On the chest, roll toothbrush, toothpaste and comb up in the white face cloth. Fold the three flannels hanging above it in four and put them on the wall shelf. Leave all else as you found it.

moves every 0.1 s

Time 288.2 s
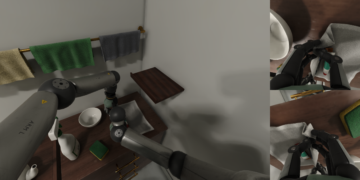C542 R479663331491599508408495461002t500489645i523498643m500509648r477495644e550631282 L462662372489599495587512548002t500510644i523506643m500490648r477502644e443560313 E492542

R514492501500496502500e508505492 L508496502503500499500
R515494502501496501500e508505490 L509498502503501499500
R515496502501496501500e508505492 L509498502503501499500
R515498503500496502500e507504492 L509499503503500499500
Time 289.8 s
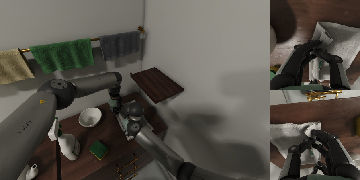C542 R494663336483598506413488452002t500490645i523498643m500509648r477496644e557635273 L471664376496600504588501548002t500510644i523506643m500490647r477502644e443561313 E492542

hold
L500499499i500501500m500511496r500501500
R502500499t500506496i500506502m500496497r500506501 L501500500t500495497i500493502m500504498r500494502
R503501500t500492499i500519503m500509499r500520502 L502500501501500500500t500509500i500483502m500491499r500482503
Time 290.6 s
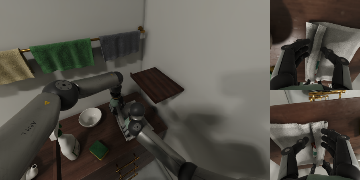C542 R497664337484598507413490452038t500472645i523526647m500527647r477526646e559635273 L474664378497600504588500548038t500529645i523476646m500473646r477474646e445562313 E492542

R505499502501500499500 L505499501t500502500
R505499502t500499500 L504499501501500499500
R505499502501500498500 L505499501
R505499502 L505499501501500499500
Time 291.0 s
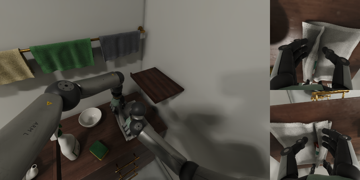C542 R499664339486599509413492452040t500470645i523528647m500528647r477528647e560635274 L476664379499600506588499548040t500530645i523472646m500472647r477472646e447562313 E492542

R505499502501500499500 L505499501
R505500501501500499500 L504499501500500499500
R504500501 L504499500500500499500
R503499501500500499500 L503499500
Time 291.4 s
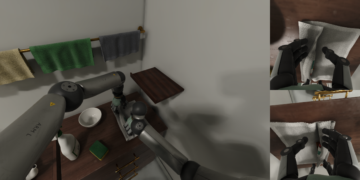C542 R501664340487599509413493452040t500470645i523528647m500528647r477528647e561635274 L478664380500600506588497548040t500530645i523472646m500472647r477472646e449563312 E492542

R503498501501500498500 L502499500501500499500
R502497500 L503497499
R502495500502500498500 L503495499501500498500
R502492501503500497500 L503492500502500497500
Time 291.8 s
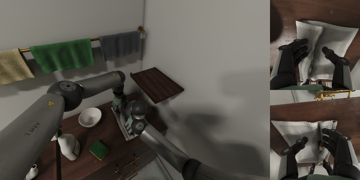C542 R503663340491599512413498452040t500470645i523528647m500528647r477528647e563634276 L479663381502600507588495548040t500530645i523472646m500472647r477472646e449562312 E492542

R503490503504501497500 L502489500502500497500
R502488504505500497500 L502486500502500496500
R502487504506500497500e510492515 L499485499503500495500
R501487504506500497500 L496487497503500495500
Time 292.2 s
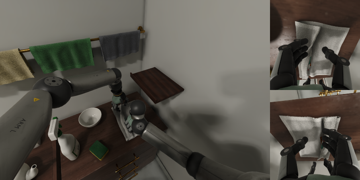C542 R504658343495598520412506452040t500470645i523528647m500528647r477528647e568632281 L479657381508599511587487548040t500530645i523472646m500472647r477472646e440558313 E492542

R500490504505500497500 L494488497502500496500
R499492503504500498500 L495491497501500497500
R499494503 L496494497501500498500
R499497501501499500500
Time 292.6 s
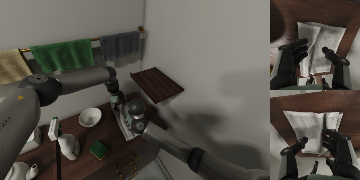C542 R504655344498597524413510452040t500470645i523528647m500528647r477528647e570629285 L478654381512598513586483547040t500530645i523472646m500472647r477472646e432556312 E492542

L499498498500500499500
hold
hold
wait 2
L500500500
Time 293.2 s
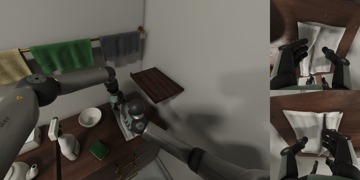C542 R503655344498597524413510452040t500470645i523528647m500528647r477528647e570629285 L478654381513598513586482547040t500530645i523472646m500472647r477472646e431556312 E492542

hold
hold
L500499499
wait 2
R496499499500501499500 L496499498500501499500
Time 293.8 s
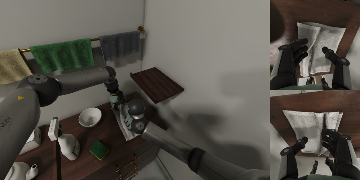C542 R503655344498597524413510452040t500470645i523528647m500528647r477528647e570629285 L478654381513598513586482547040t500530645i523472646m500472647r477472646e432556312 E492542

R491499500499501498500 L492499497499501498500
R486499501498501498500 L487499497498501496500
R482500502497501497500 L485499497497501494500
R479502503497500497500 L484499496497501494500
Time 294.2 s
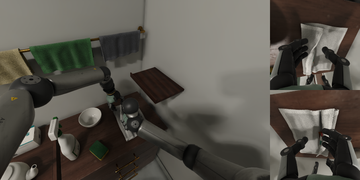C542 R498655345502598522413512453040t500470645i523528647m500528647r477528647e564628288 L473654380518598510586479547040t500530645i523472646m500472647r477472646e426556311 E492542

R478502505497500497500 L484499496497501494500
R480502506497500496500 L488499496498501495500
R481503507497499496500 L491499497499500497500
R482505508497499497500
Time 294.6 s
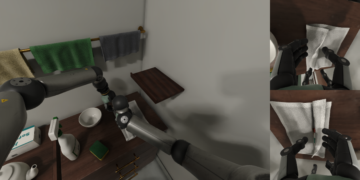C542 R489657348507598517414515452040t500470645i523528647m500528647r477528647e553625292 L467654379525596507585474547040t500530645i523472646m500472647r477472646e421557309 E492542

R483506508498499497500
R487508509498499497500
R492509509498499497500
R499508507498499498500
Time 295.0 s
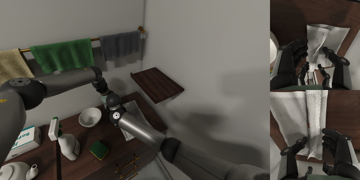C542 R483661352512598513415517450040t500470645i523528647m500528647r477528647e543622293 L467654379526596507585474547040t500530645i523472646m500472647r477472646e421557309 E492542

R505505505
R507502503500500500500
R508500502
R509499503
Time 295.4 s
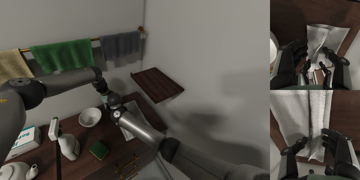C542 R485662355513598512415518450040t500470645i523528647m500528647r477528647e543622293 L467654379526596507585474547040t500530645i523472646m500472647r477472646e421557309 E492542

R510499504
R511499505
R512499505
R512499505
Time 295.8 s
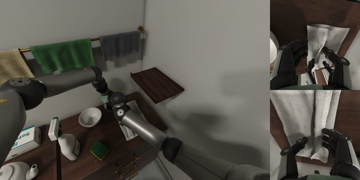C542 R489662357513598512415517450040t500470645i523528647m500528647r477528647e546623293 L467654379526596507585474547040t500530645i523472646m500472647r477472646e421557309 E492542

R512499505
R512499505
R512499506
R513500506500500501500e503498503
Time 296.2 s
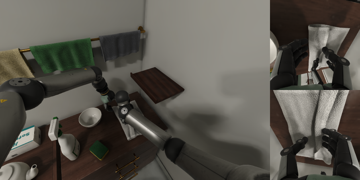C542 R495662360513598512415517449040t500470645i523528647m500528647r477528647e548623293 L467654379526596507585474547040t500530645i523472646m500472647r477472646e421557309 E492542

R512501505499500501500e502499502
R512501505499500501500
R511502504499500501500
R509501504500500501500m500499500
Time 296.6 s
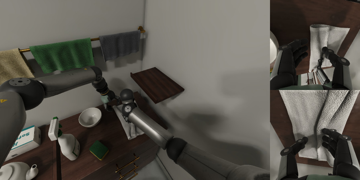C542 R499663362511599511415515449040t500470645i523528647m500528647r477528647e550624293 L467654379526596507585474547040t500530645i523472646m500472647r477472646e421557309 E492542

R507501502500500501500
R504501501i500499500
hold
hold
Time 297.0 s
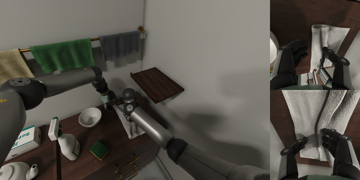C542 R501663363510599510415514449039t500470645i523528647m500527646r477528647e550624292 L467654379526596507585474547040t500530645i523472646m500472647r477472646e421557309 E492542

hold
Rm500501500
hold
Rm500502500
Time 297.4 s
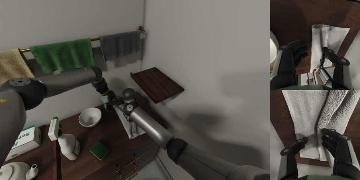C542 R501663363510599510415514449039t500470645i523527647m500527646r477528647e550624292 L467654379526596507585474547040t500530645i523472646m500472647r477472646e421557309 E492542

Ri500501500
hold
Rm500502501
hold
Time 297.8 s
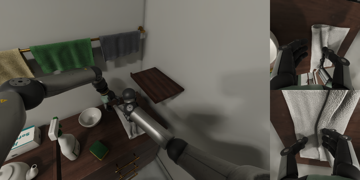C542 R501663363510599510415514449040t500470645i523528646m500528646r477528647e550624292 L467654379526596507585474547040t500530645i523472646m500472647r477472646e421557309 E492542

hold
R502498499
R503496499502500499500
R505493498503500499500
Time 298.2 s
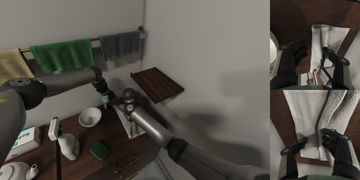C542 R502662363510599511415515449040t500470645i523528646m500528647r477528647e551624293 L467654379526596507585474547040t500530645i523472646m500472647r477472646e421557309 E492542

R506490497504500499500m500501500
R505489495505499500500m500500499
R504489492506499500500m500499500
R504490489505499500500m500499500
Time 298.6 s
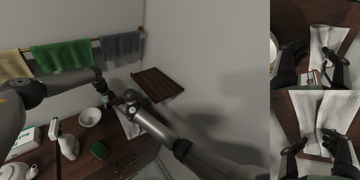C542 R504658362511598519416519450041t500470645i523528647m500529647r477528647e558625292 L467654379526596507585474547040t500530645i523472646m500472647r477472646e421557309 E492542

R503492489504499501500
R502495491503499501500
R501496493503500501500
hold
